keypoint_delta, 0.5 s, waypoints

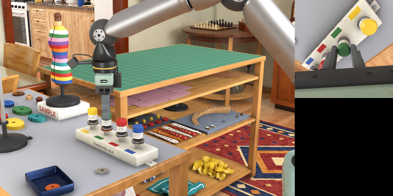R -117 369 1090, 0 100 0, -5 0 100, 28. Base. Camera 465, 0 29 96, 100 0 0

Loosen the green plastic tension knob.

R500500500516500539484500461 B500500500
